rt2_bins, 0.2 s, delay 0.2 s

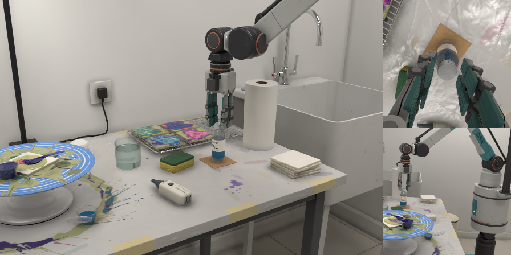R 680 173 138, 0 0 -100, -95 -33 0, 38. Camera -336 911 534, 80 -50 -32, -53 -85 0

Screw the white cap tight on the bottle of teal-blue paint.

0 128 128 135 128 128 128 174
